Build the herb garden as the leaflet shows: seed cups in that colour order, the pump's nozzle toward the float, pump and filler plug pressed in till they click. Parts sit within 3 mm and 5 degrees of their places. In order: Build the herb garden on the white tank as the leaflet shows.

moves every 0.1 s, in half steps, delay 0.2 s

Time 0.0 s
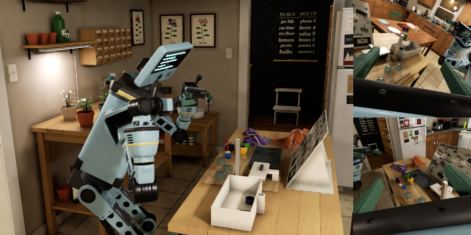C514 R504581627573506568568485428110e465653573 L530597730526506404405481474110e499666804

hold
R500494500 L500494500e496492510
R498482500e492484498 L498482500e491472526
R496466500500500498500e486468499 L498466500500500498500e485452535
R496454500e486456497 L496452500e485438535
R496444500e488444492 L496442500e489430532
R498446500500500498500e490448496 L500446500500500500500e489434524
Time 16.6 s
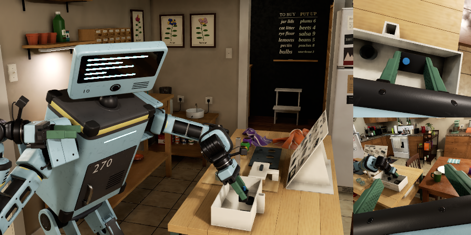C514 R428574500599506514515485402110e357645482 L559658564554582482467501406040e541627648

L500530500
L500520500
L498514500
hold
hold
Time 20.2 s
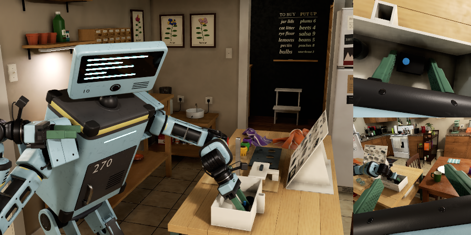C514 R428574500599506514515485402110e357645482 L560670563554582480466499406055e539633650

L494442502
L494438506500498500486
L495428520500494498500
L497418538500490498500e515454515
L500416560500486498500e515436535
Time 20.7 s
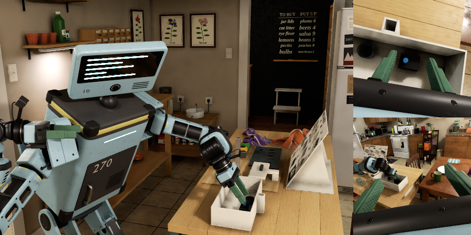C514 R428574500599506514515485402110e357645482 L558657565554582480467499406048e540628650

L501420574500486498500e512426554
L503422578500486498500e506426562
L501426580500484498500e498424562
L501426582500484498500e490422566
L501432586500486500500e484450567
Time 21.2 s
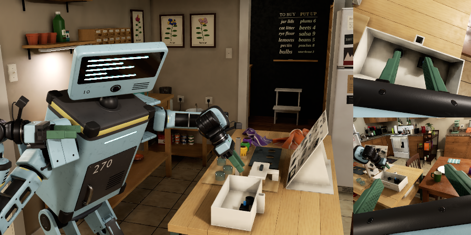C514 R428574500599506514515485402110e357645482 L558637580558580486477499403041e543612661

L501440594502486500500
L502448598502486498500
L500458602500486498500
L500466604500484498500
L500476608500484498500
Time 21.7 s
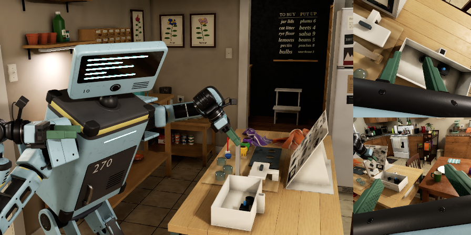C514 R428574500599506514515485402110e357645482 L558618608561579495492500400041e539599680

L500484610502486500500
L498492610502486498500
L498496610500486498500
L498498610500486498500
L498500610500486498500
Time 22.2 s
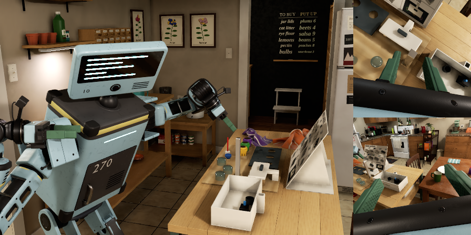C514 R428574500599506514515485402110e357645482 L557613638563578503506500400041e523599705

L498504610502486498500e400512568
L498508610502484498500
L500516608500484498500
L498524608500486498500
L498534604500486498500e395514530
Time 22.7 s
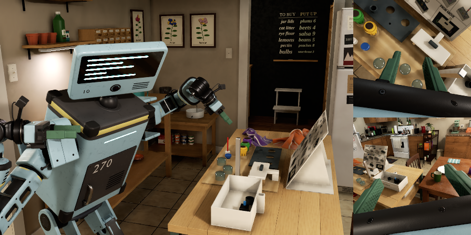C514 R428574500599506514515485402110e357645482 L557614669563576513520500402041e496601725

L498542600502486498500e403518522
L498550598502486498500e412516511
L497556594500486498500e416512507
L497564588500486498500e428512503
L497570584502486498500e440516500
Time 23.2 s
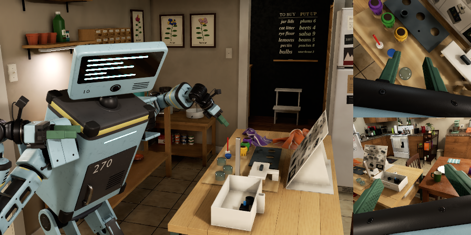C514 R428574500599506514515485402110e357645482 L557625697562575521533500405041e468604733

L497572582502486498500e450518498
L497572578502486498500e464518495
L496564568502486498500
L498552558502488498500
L499530534
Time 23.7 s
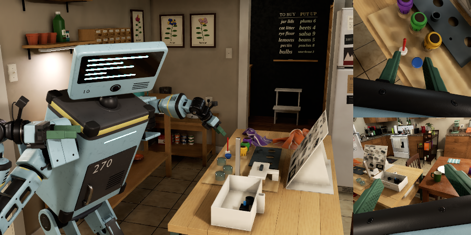C514 R428574500599506514515485402110e357645482 L556645720560574530545500411041e453608733

L498510510
hold
hold
L518508501
L536518505500498500500
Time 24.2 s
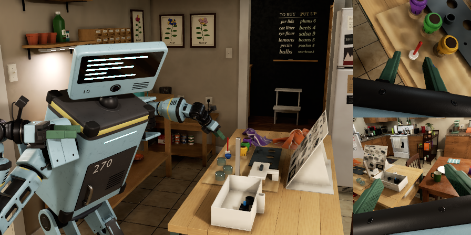C514 R428574500599506514515485402110e357645482 L556650726560573533548500412041e450610732

L542524506
L538526509
L526522509
L516516507e514510499
L508508504
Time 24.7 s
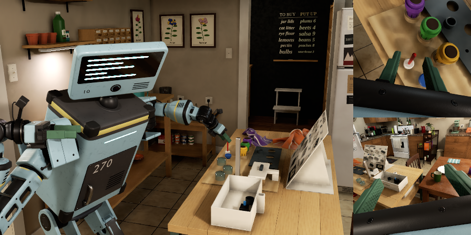C514 R428574500599506514515485402110e357645482 L565656727559573534549500413041e458611733

hold
hold
L500500500500500500466
hold
hold
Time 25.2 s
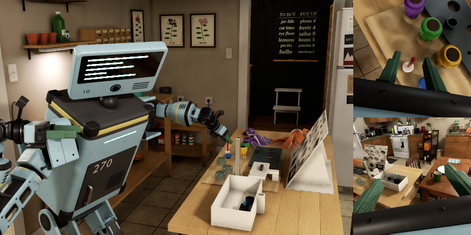C514 R428574500599506514515485402110e357645482 L566657728559573533549500413041e460612733

hold
hold
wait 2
L500500500500500500497
hold
hold
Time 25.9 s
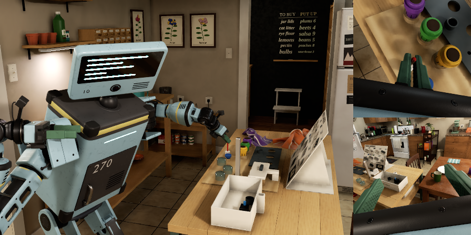C514 R428574500599506514515485402110e357645482 L566657728559573533549500413006e460612733

L500500500500500500506
hold
hold
L500484500500500500504
L500470500
